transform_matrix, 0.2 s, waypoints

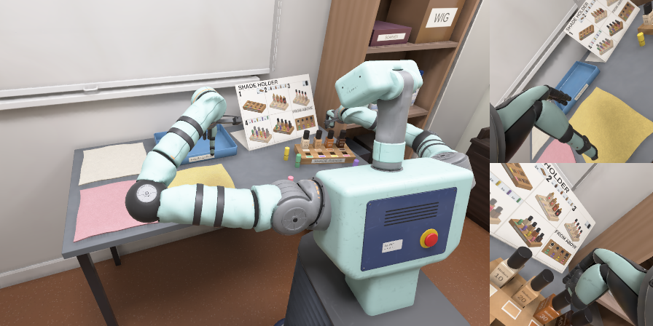R 659 -181 137, 31 -5 -95, 94 -14 31, 0, tips 17 37 68, 14 40 105, 6 37 63. L 451 364 231, 0 0 -100, -100 0 0, 81, tips 13 10 103, 18 -89 104, 3 -89 105. Base. Camera -341 476 707, 79 -23 -56, -25 -97 4
right matrix: 0.150 0.940 0.306 0.659 0.989 -0.143 -0.045 -0.181 0.001 0.310 -0.951 0.137; gripper: 0.000; thumb: 0.017 0.037 0.068; index: 0.014 0.040 0.105; middle: 0.006 0.037 0.063
left matrix: 0.000 -1.000 -0.001 0.451 -1.000 0.000 -0.001 0.364 0.001 0.001 -1.000 0.231; gripper: 0.081; thumb: 0.013 0.010 0.103; index: 0.018 -0.089 0.104; middle: 0.003 -0.089 0.105
base: 0.000 0.000 0.000

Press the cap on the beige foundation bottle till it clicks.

right matrix: 0.149 0.940 0.307 0.662 0.989 -0.142 -0.044 -0.166 0.002 0.311 -0.951 0.137; thumb: 0.018 0.037 0.068; middle: 0.006 0.036 0.063
left matrix: 0.000 -1.000 -0.002 0.450 -1.000 0.000 -0.001 0.364 0.001 0.002 -1.000 0.231
